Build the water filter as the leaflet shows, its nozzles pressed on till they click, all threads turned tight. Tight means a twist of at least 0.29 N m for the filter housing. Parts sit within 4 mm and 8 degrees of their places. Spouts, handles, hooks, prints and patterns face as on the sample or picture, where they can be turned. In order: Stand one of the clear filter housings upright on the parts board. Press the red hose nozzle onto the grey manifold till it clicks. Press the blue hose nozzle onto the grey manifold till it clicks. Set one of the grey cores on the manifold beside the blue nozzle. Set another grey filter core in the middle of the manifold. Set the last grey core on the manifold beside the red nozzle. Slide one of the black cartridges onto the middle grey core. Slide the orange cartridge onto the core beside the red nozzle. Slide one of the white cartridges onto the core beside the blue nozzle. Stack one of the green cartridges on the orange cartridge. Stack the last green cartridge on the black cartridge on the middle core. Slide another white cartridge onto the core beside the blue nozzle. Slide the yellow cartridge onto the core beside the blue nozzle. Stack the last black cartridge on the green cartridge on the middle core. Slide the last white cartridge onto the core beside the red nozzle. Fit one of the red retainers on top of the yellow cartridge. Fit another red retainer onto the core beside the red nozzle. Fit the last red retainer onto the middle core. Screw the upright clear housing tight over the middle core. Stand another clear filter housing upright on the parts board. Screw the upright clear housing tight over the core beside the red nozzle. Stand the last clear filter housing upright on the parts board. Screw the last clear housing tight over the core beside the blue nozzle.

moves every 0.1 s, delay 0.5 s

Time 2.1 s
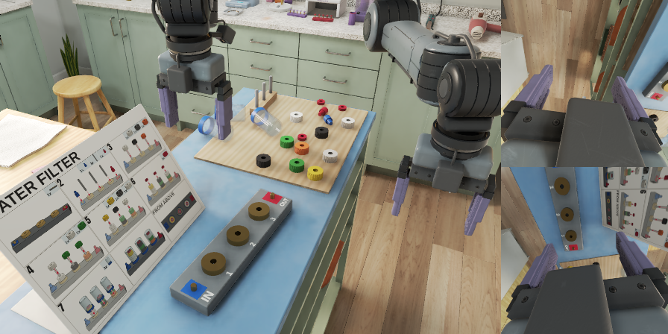C535 R474590405500600500409500542094e457556491 L566610369500600500409500542094e567563459

hold
R494499503499501500500
R484497509498501501500
R472496516496502502500
R461494521495504503500
R455493524494505503500
R454492524494504504500
R454492525494504504500
R454492525494504504500
R454493525494504504500
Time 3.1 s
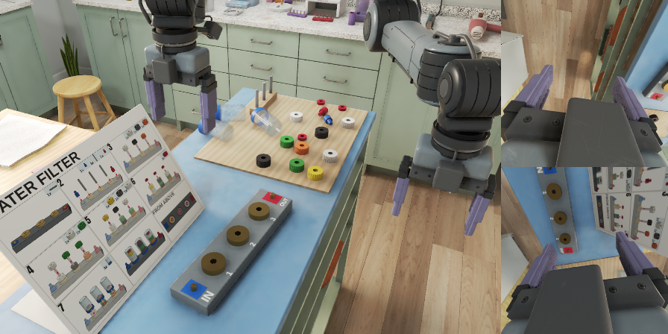C535 R462588412497600494411500545094e450559500 L566610369500600500409500542094e567563459

R455493525494505504500
R455492525494505504500
R454492525494504504500
R454492525494504504500
R454492525494505505500
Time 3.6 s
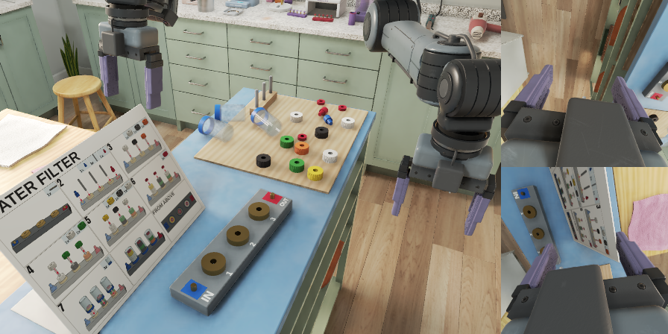C535 R437584425490598483415500552094e438563518 L566610369500600500409500542094e566563459

R454492524495505505500
R454492525495504505500
R454492525494504505500
R454492525494505505500
R460493521496504504500
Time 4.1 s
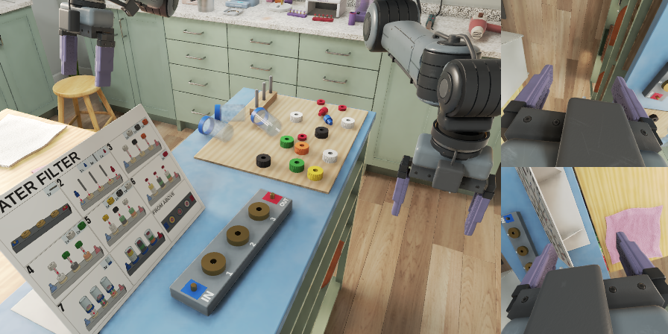C535 R412579439481594472419501559094e437563535 L566610369500600500409500542094e567563459

R469494516497503504500
R481496509498502503500
R493499504
hold
hold
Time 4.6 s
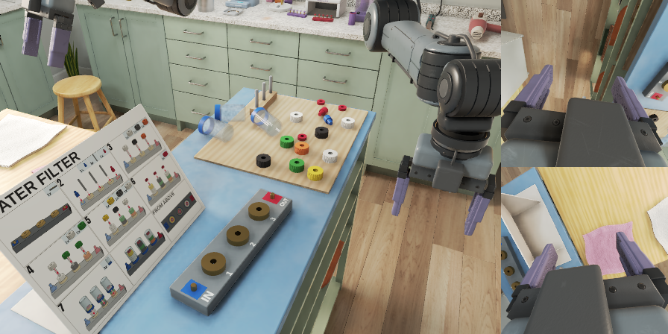C535 R387575453471589465424500565094e449565538 L566610369500600500409500542094e567563459

R500500499
B498499495
B493498483
B487497467
B481495453
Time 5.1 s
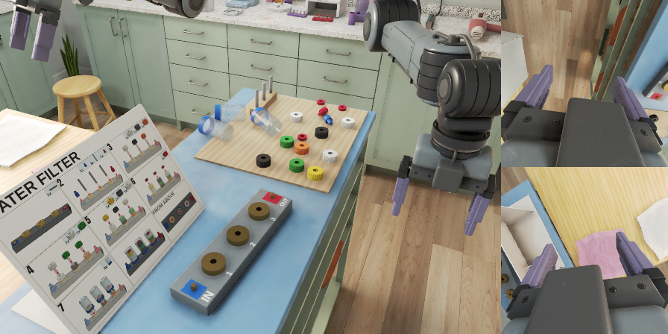C535 R382574455468588464425500566094e452565536 L566610369500600500409500542094e567563459

B476494442
B474494434
B473494432
B474494434
B476494441
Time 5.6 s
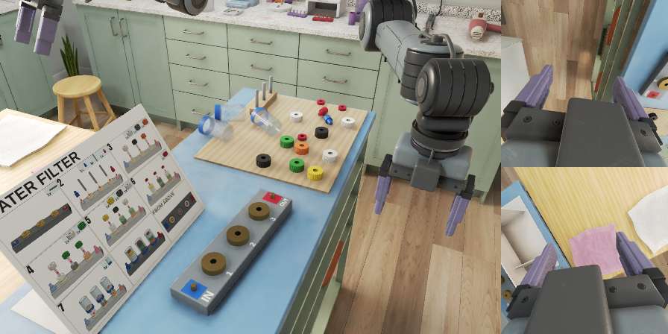C535 R379574472465588467432500573094e455565547 L554610370500600500413500550094e562563460

B481495452
B486497466
B493499481
hold
hold
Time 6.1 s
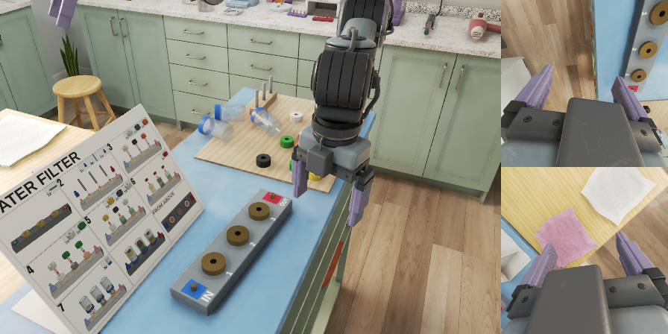C535 R376574521458588477451500587094e469565575 L521610379500600500428500569094e552563464

hold
hold
hold
hold
L497501512499502501500
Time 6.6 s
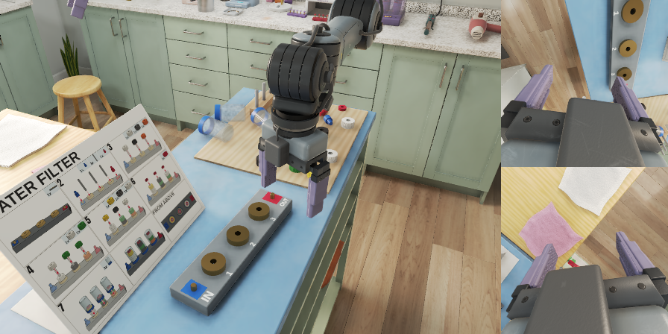C535 R378574534456588480457500591094e474565581 L513610383500600500433500574094e549563465

L494502525498504502500
L492503540497505504500
L489503548496506505500
L488504552496507505500
L487504553496508505500
L488503553497508506500
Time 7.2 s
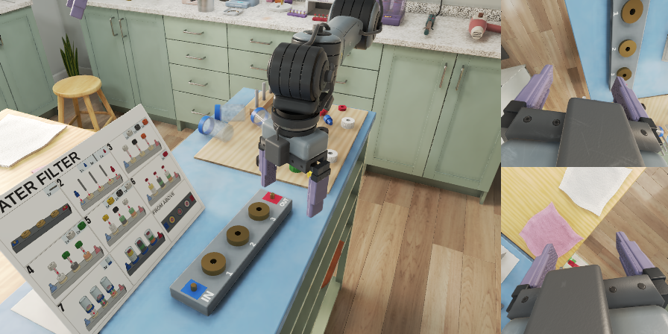C535 R378574534456588480457500590094e474565581 L513610384499600499434500575094e549563467

L488503553497507506500
L487503552497507506500
L488503552497508506471
L487503553497508506500
L487503553497507506500
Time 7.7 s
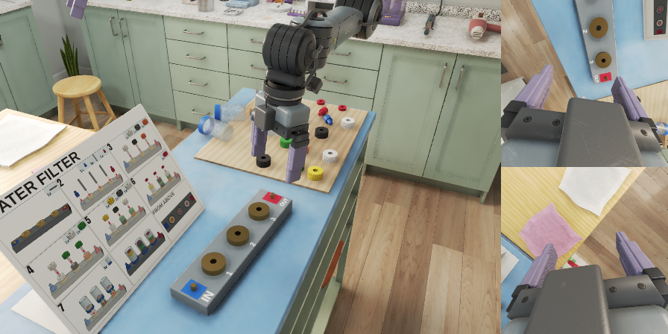C535 R378574534456588480457500590094e474565582 L506612413489599492445501583094e559564497

L488503552497507507500
L487503553498508507500
L486503554498508507500e539490476
L486503554498508507500
L488503554499507506500
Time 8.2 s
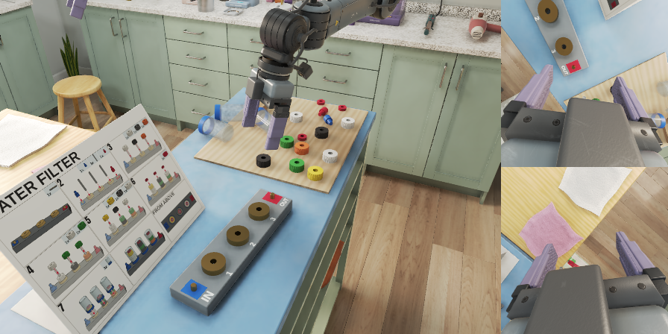C535 R378574534456588480457500590094e474565581 L499613442477597489457501590094e580557511

L488503555499507506500
L488503555498508507500
L488503555498508507500
L488502554499508506500
L487502554499508506500
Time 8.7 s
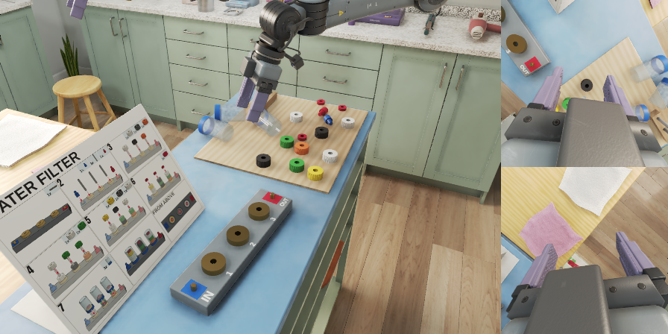C535 R378574534456588480457500590094e474565582 L492615471464592488470500595065e599553498

L487502555500507507500
L488502555500507507500
L488502554500508507500
L488503551500507506500
L492508538500506505500
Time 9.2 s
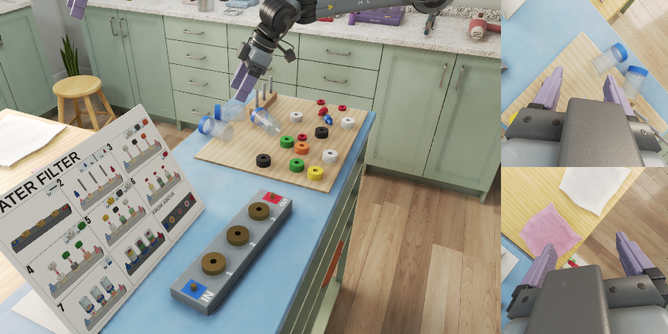C535 R378574534456588480457500590094e474565582 L485616501451587492484500599065e597552503

L495511524500504504500
L498508510
L499503503
hold
L500501499
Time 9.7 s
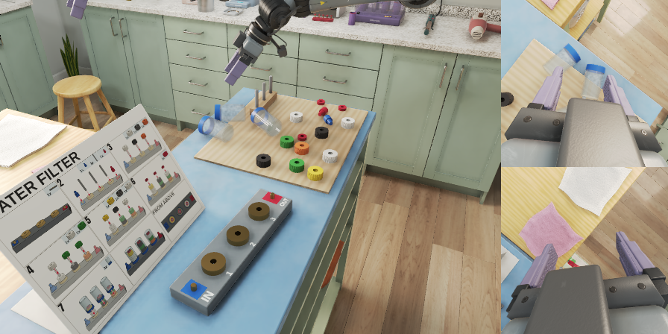C535 R378574534456588480457500590094e474565582 L479618530440580498497500600065e593552511

hold
hold
hold
L500508500
L500518501500501500500
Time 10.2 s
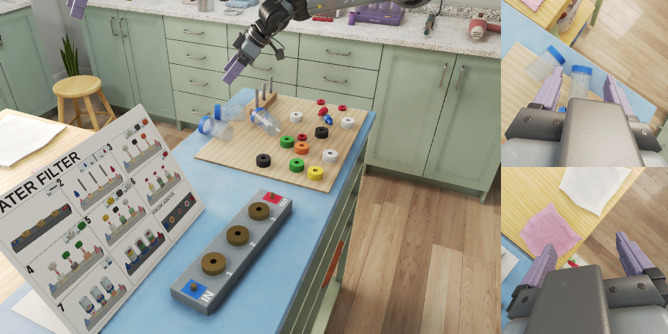C535 R378574534456588480457500590094e474565582 L478621534438579500500500600065e592552511

L500529501
L500535501500501500500
L500531500500501500500
L500522500
L500512500
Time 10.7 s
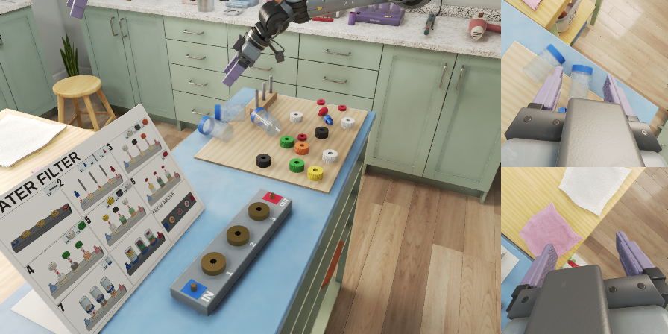C535 R378574534456588480457500590094e474565582 L478625534438579500500500600065e591553510

L500505500
hold
hold
hold
L500509500
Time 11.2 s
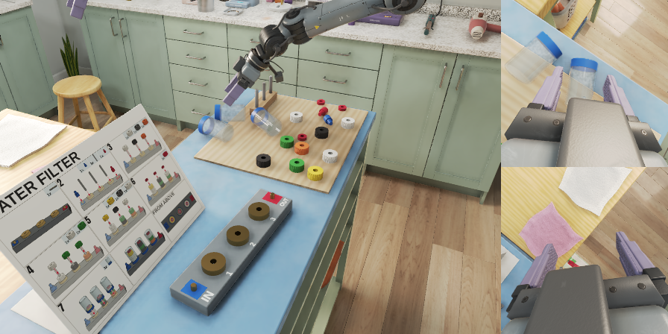C535 R378574534456588480457500590094e474565582 L478639535438579501501500600065e587556509

L500519500
L500526500
L500529500
L500525501
L500517500
L500509500
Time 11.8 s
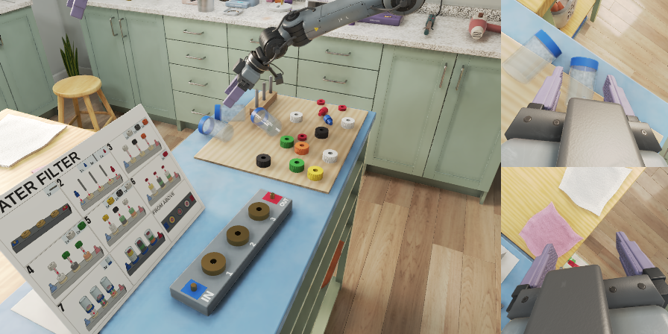C535 R378574534456588480457500590094e474565582 L478642535438579501501500600065e585556509

hold
L500500500
L500499500500500500481
L501500500
hold
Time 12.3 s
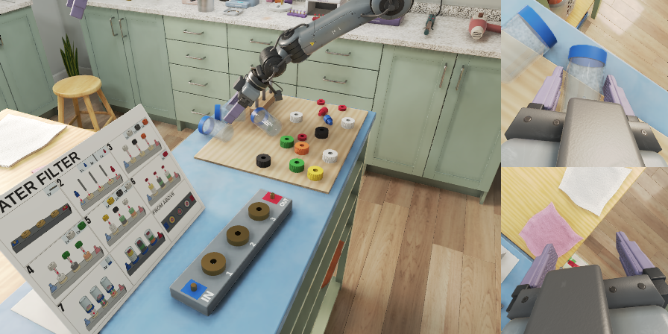C535 R378574534456588480457500590094e474565582 L478654535438579501501500600065e579558509

hold
hold
hold
hold
hold
